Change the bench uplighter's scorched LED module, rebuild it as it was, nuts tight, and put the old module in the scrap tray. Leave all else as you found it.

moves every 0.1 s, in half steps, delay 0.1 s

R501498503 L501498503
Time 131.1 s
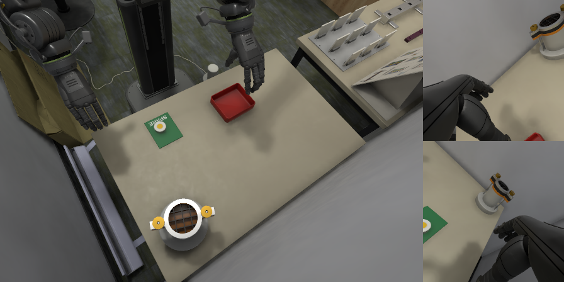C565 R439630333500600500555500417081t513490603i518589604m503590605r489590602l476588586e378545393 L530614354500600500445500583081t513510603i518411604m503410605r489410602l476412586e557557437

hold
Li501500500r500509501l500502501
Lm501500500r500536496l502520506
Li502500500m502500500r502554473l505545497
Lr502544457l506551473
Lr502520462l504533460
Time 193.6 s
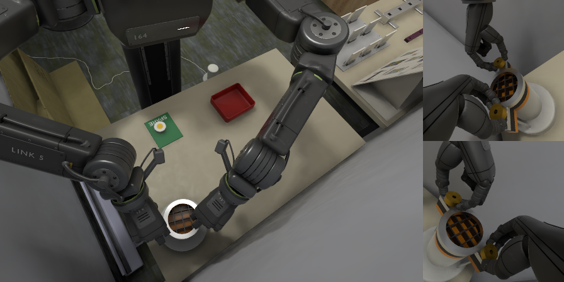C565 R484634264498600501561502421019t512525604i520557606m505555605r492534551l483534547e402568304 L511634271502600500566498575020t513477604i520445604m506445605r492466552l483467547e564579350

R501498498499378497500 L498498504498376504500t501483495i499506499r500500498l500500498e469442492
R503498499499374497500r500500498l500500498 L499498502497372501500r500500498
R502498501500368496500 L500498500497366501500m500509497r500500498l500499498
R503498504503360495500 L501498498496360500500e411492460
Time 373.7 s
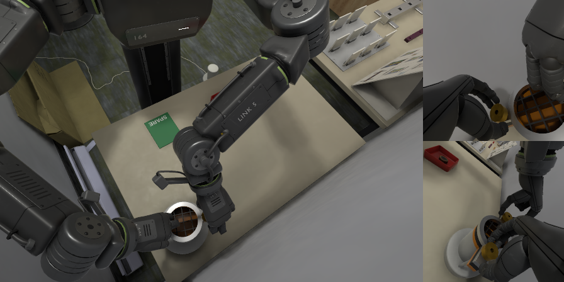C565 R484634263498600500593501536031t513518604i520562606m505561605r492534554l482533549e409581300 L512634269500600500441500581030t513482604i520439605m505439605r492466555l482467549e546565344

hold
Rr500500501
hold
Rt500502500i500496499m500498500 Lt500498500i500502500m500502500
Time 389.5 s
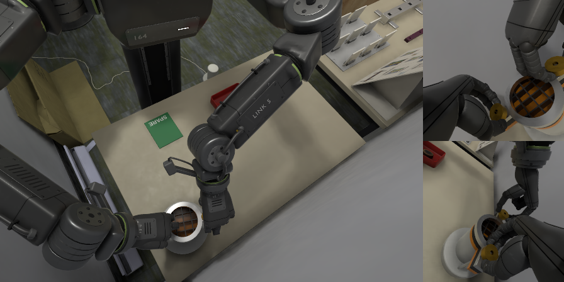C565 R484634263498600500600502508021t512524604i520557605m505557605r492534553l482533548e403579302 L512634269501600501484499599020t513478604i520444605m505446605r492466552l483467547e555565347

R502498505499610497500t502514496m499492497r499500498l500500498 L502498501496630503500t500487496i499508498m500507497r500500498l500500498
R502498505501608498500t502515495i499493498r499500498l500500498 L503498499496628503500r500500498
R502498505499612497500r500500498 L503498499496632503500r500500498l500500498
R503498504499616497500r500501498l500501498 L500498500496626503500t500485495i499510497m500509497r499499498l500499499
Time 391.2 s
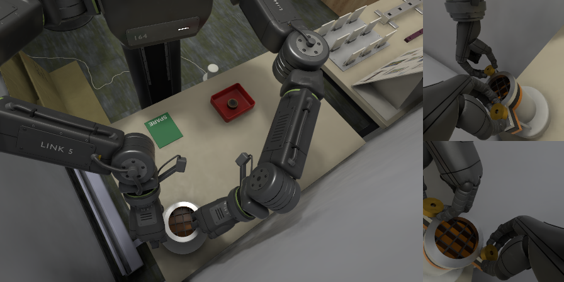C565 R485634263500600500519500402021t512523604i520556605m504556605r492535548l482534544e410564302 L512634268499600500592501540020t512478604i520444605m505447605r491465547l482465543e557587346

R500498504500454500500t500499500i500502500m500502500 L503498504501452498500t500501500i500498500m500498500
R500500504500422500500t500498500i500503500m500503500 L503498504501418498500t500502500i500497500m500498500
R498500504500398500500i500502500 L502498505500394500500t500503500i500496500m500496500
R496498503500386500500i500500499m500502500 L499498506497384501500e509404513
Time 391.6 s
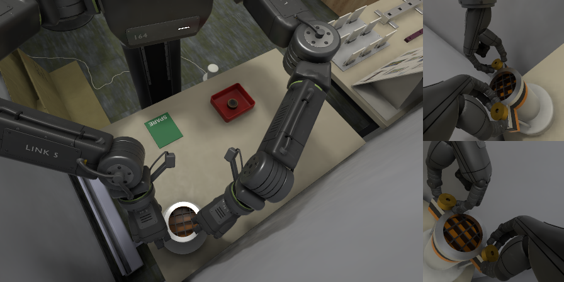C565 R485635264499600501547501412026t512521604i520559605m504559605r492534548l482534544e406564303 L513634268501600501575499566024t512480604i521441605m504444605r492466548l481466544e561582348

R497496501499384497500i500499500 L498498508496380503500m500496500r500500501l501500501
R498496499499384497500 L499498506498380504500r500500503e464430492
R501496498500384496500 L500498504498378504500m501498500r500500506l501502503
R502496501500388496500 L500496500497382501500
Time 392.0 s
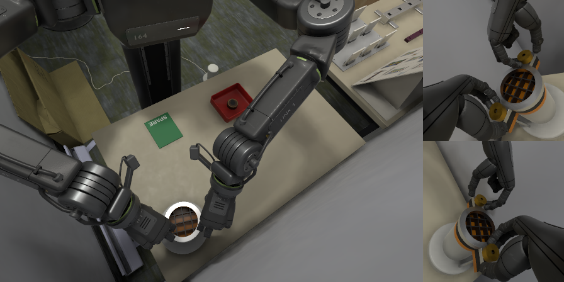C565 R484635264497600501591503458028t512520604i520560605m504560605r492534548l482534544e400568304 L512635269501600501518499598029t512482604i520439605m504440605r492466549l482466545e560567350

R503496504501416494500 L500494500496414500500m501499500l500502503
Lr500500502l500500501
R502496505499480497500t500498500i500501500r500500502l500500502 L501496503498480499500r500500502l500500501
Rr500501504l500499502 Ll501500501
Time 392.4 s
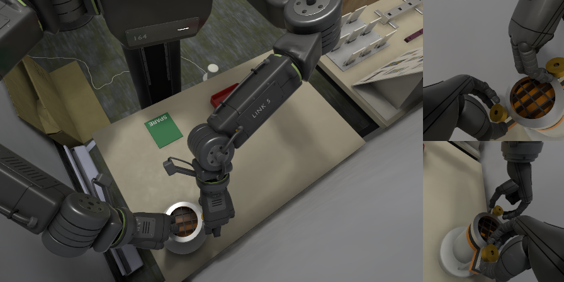C565 R484635263500600501600500501028t512520604i520559605m504560605r492534548l482534544e401577303 L512634269500600499474501597030t512482604i520439605m505439605r492466554l482468548e553564347

Rt501498500i500502500m501501500r500500504
Rl500499504 Ll500500501
Rr500500502
Rr500500502
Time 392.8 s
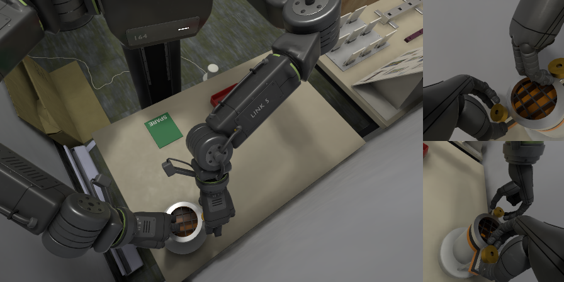C565 R485634263500600500600500502031t513518604i520561605m505561605r492534552l482532547e402578302 L512634269500600499472501596030t512482604i520439605m506439605r492466555l482468549e553565346

Ll500499501
Rr500500502l500500501 L500498504
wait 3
Rt500504500i500496500m500495500 Lt500496500i499505500m500505500
hold
R501500503500502500500t500504500m500495500 L500500504500502500500i500505500m500505500
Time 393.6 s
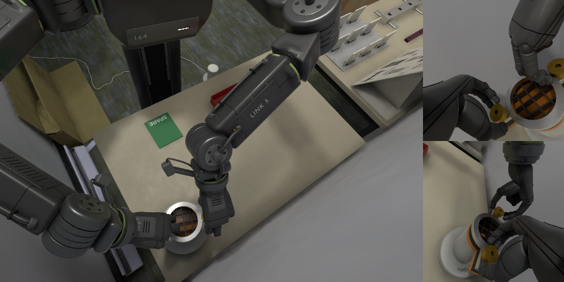C565 R485634263500600500600500502030t513518604i520560605m505560605r492534555l482532550e401577302 L512634269500600500472501596029t512481604i520440605m506440605r492466555l482467550e552564346

R499500502500504500500t500504500i500496500m500499500 L500500504500504500500t500497500i500503500m500503500
R499498502500510500500t500501500i500501500m500498499 L498498504500510500500t501498500i500501500m500501500
R499498502500522500500t500506498i500498499m500496498r500500499l501501499e496484503 L499498502500524500500t501492498i499504498m500504498r500500498l501500498
R501498503500548500500t501510497i499496499m500493497r500500498l501500498 L501498503500554500500t501487496i499507497m499506497
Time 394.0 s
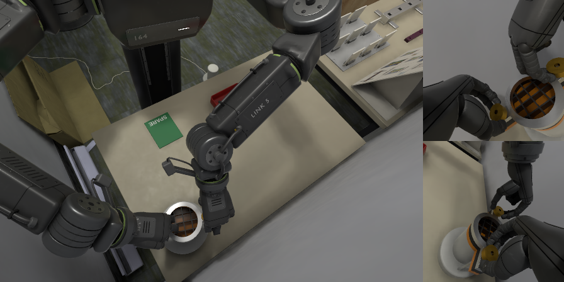C565 R484634263500600500600500500022t513522604i520556605m505557606r492534555l482532550e401577303 L512634269500600500474501597022t512478604i520443606m506444605r492466555l482467550e553565347

R501498503499572502500t501510497l501500498 L501500503499584502500t501486496i499508498m499507497r500500497
R501498503500590500500t501510498i499495499m499492498r500500498l501500498 L501498503499606502500t501485496i499508499m500507498l501500498
R503498504498596499500r500500498l501500498e508446506 L501498503499616502500t501489497i499507499m500506498r500500498
R503498504499600497500t501512497i499494499r500500498l500500498 L500498500497620501500t500488497i499508498m501507498r500500498l500500498
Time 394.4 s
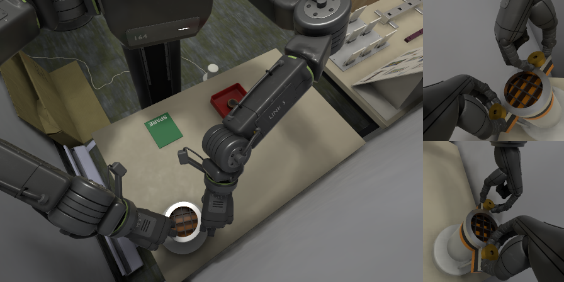C565 R485635263499600500594501466020t513524604i520556605m506557605r492534553l483533548e400570304 L512634269500600501514499599019t513476604i520444605m504445605r492466553l483467548e560568349

R501498503499596497500t501514496m500491497r500500498l500500498 L500498500497614501500t500487496i499510497m500509497r500500498l500500498
R500496500499570497500t502515495i499494498r500500498l500500498 L500498500496584503500t499485495r500500498
R500498500498540499500m500490496r499500498 Lm500507497r500500498l500500498
Rr499500498l500501499 Lt497487496i499507498m501505498r500500498
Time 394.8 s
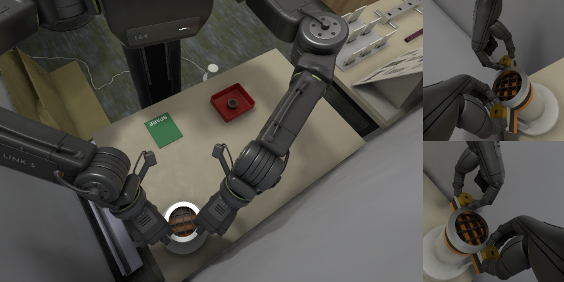C565 R485634264499600501565501424019t512524604i520555605m506557605r492534550l483533545e402565304 L512634269500600501569499573019t515477604i520445605m505446605r492466550l482467545e563580350

R499498502498506499500 Lt497489497i499506499r500499498l500499499
L499498502500502500500t497487496i499507498l500499499
Rt504515496r500501499l500501499 Lt497485496m500507498
Lt497484495i498508498r500499499l500499499
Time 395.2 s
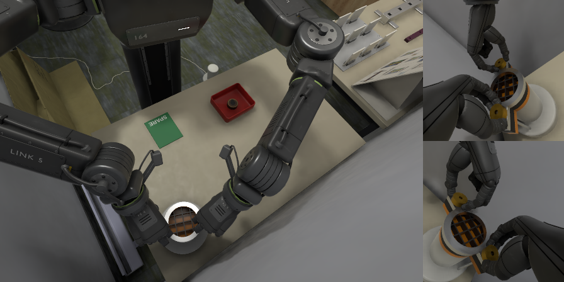C565 R485634263500600500559500420019t511524604i520555604m506556605r491534549l482534544e403565304 L512634269500600500574500567019t515477604i520445605m505445605r492466548l482466544e563582349

Li498507498
R499498502500508500500 L501498503500508500500m500507497
R499498502500520500500t504515495r500501499 L501498503500520500500
R499498502500536500500 L499498502500536500500
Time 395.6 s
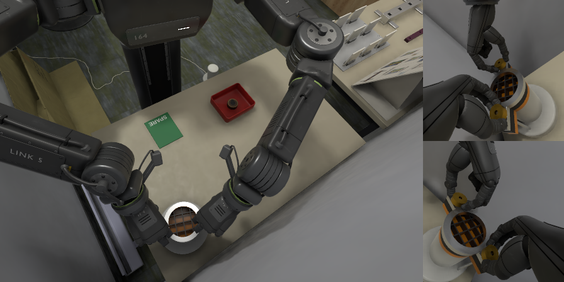C565 R485634263500600500559500419019t512524604i520555604m506556605r491535548l482534543e403565304 L512634269500600500575500566019t514477604i520445605m505445605r492465547l482465543e563582349

R499498502500548500500 L499498502500548500500
R499498502500546500500 L499498502500546500500t496484495r499499499e460518481
R500498500500532500500 L499498502499532502500
hold
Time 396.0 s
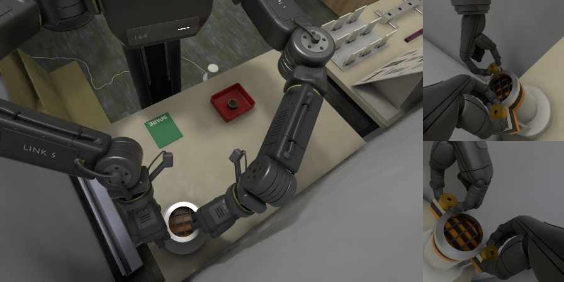C565 R485634263500600500539500408019t513524604i520555604m506556605r492536547l482535543e406565303 L512634269500600500588500548019t515477604i519445605m506446605r492465547l482465543e559586347

R499498502
Lt494484495
hold
Rt503511497i499496499m499493498 Lt495488496i500506498m500505498
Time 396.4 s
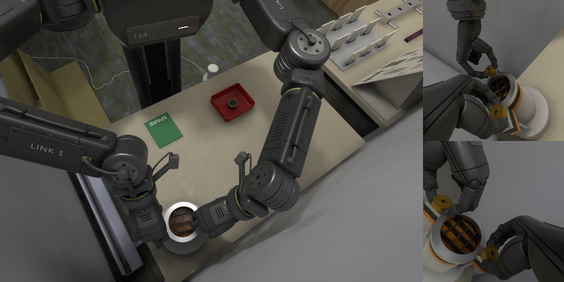C565 R485634263500600500533500406019t512524604i520555604m506556605r492536547l482535543e407565302 L512634269499600500591501542019t514477604i519445605m506446605r491464547l482465543e557586346

Rt501504499i500499500m500497499 Lt499496499i500502499m500502499
Rt500499500i500501500m500501500 Lt501500500i500499500m500499500
R499498502t500499500i500501500m500501500 Lt500501500i499498500m500499500
Rt500498500i500502500m500502500 Lt500502500i499498500m500498500
Rt500498500i500502500m500502500 Lt499502500i500497500m500497500
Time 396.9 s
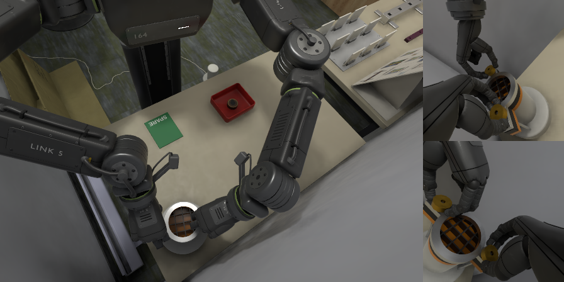C565 R485634263500600500533500406023t512522604i520556605m506558605r492536547l482535543e407564303 L512634269499600500591501542022t515479604i520444605m506444605r491464547l482465543e557586346

Rt500494500i500506500m500505500r500499501l500500501 Lt499505500i500494500m500494500r500501501l500500501
Rt501488500i500512500m500510499r500499504l501498502 Lt498511500i500489500m500489500l501502502
Rt501484501i500517501m500515500r500499503l500499504 Lt498515500i500485500m500485500r500500504l500502504
Rt501487500r500499506l500499503 Lt499513500i501487500m500486500r500501503l500501503
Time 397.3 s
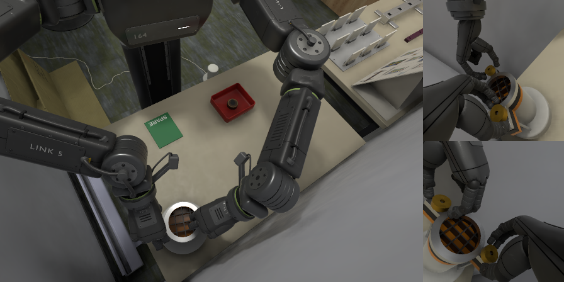C565 R485634263500600500533500405034t512516604i520563605m506563605r492535549l482534544e407564303 L512634268499600500591501542034t514484605i519437605m506438605r491465547l482466544e557586346

Rt500492500m499507500r500499504 Lt499508500r500501506l500500502
Rr500499504l500500501 Ll501500501
Rr500500502l500500501 Li500499500l501500501
Lr500500502l500500501
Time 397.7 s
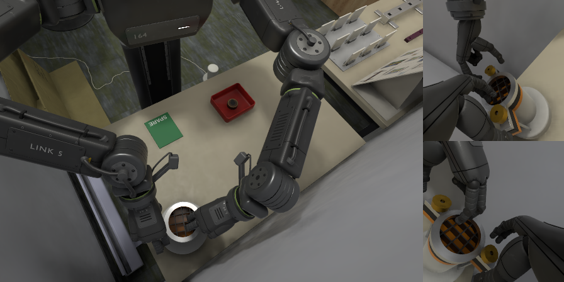C565 R485634263500600500533500405060t513504604i520576606m505575605r492534554l482533547e407564302 L512634269499600500591501542060t513497605i520425605m506424605r491466553l482467547e557586346

Rl501500501 Ll500500501
Rl501500501 Ll500500501
R501496503l500500501 L500498504l501500501
R501490503l500500502 L500490504l501500501
R501478503 L502478505l500500501
R498458504 L502456505l500500501
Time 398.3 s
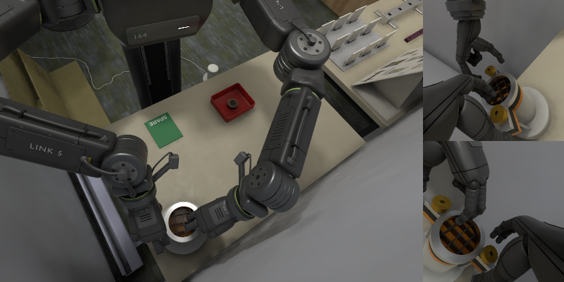C565 R485634263500600500533500405060t512503604i520576606m505575605r492534555l482533549e407564303 L512634269499600500591501542061t513498605i520424605m506424605r491466555l482467549e557586346

R494440508 L504438511l500500501
R482432525 L510432531
R466434544e457468526 L516434556e555458533
R449444560 L523444577
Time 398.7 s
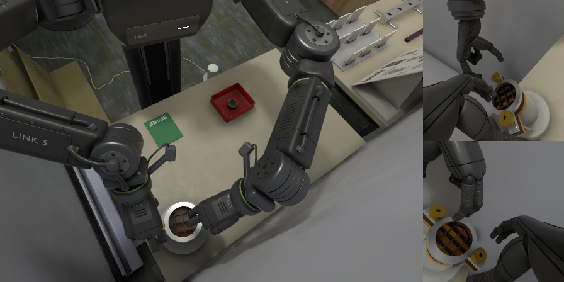C565 R483625265500600500533500405060t512503604i520576606m505575605r492534555l482533550e405561304 L513625271499600500591501542061t513498605i520424605m506424605r491466555l482467550e559582348

R441452569 L528454591
R445462565 L526464585
R455472554 L522472570
R470484535 L514482544
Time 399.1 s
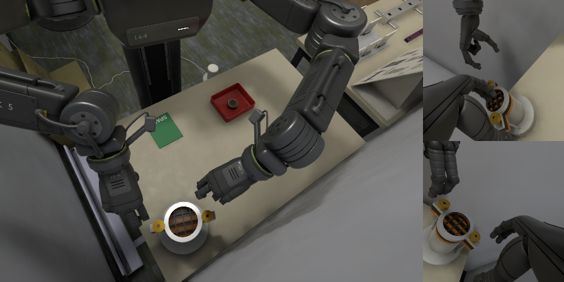C565 R474617275500600500533500405060t512503604i520576606m505575605r492534555l482533550e394558310 L517617284499600499591501542061t513498605i520424605m506424605r491466555l482467550e572576356

R484492519
hold
L500500504
hold
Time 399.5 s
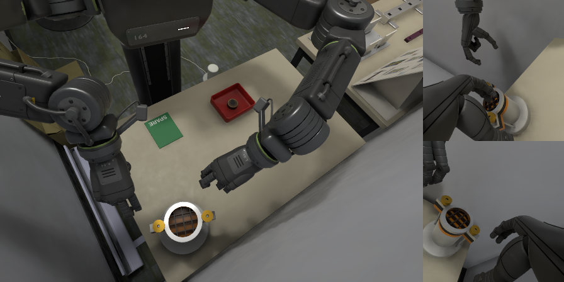C565 R471616278500600500533500405060t512503604i520576606m505575605r492534555l482533550e389558312 L518615288499600500591501542061t513498605i520424605m506424605r491466555l482467550e576575360

hold
hold
hold
hold
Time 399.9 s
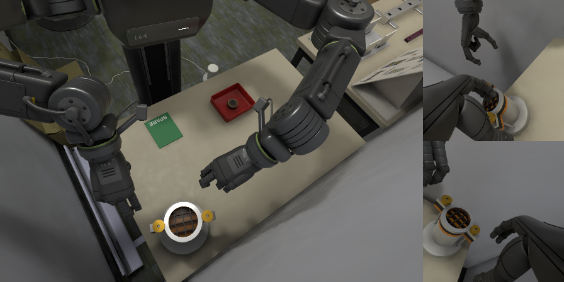C565 R471616278500600500533500405060t512503604i520576606m505575605r492534555l482533550e389558312 L518616288499600500591501542061t513498605i520424605m506424605r491466555l482467550e576575360

hold
hold
R501498503
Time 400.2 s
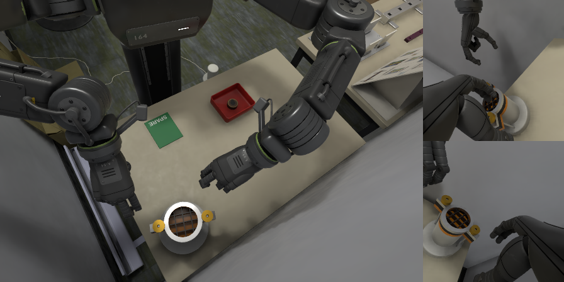C565 R471616278500600500533500405060t512503604i520576606m505575605r492534555l482533550e389558312 L518616288499600500591501542061t513498605i520424605m506424605r491466555l482467550e576575360

done
